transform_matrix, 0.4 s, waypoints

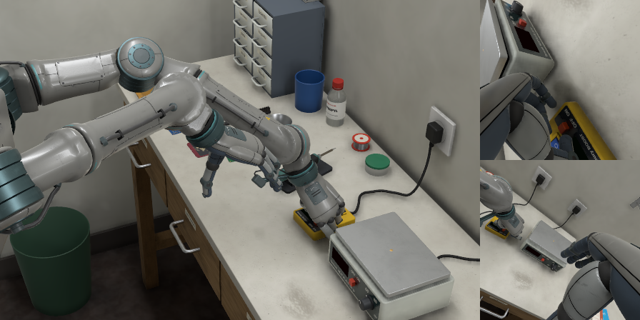R 543 0 319, 0 0 -100, 95 32 0, 93, tips 15 -10 122, 21 103 119, 4 105 123, -13 105 119, -28 101 98. L 715 242 19, 19 39 -90, -53 81 24, 23, tips 16 -19 106, 16 -78 105, 6 -36 87, -9 -32 78, -18 -32 70. Camera 563 -1080 1148, -1 81 -58, 100 2 0
right matrix: -0.324 0.946 0.000 0.543 0.946 0.324 0.000 0.000 0.000 0.000 -1.000 0.319; gripper: 0.093; thumb: 0.015 -0.010 0.122; index: 0.021 0.103 0.119; middle: 0.004 0.105 0.123; ring: -0.013 0.105 0.119; little: -0.028 0.101 0.098
left matrix: -0.823 -0.535 0.192 0.715 -0.435 0.811 0.392 0.242 -0.365 0.238 -0.900 0.019; gripper: 0.023; thumb: 0.016 -0.019 0.106; index: 0.016 -0.078 0.105; middle: 0.006 -0.036 0.087; ring: -0.009 -0.032 0.078; little: -0.018 -0.032 0.070

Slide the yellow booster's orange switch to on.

left matrix: -0.823 -0.535 0.192 0.715 -0.436 0.811 0.392 0.243 -0.365 0.238 -0.900 0.015; index: 0.016 -0.078 0.106; ring: -0.009 -0.031 0.077; little: -0.018 -0.032 0.071
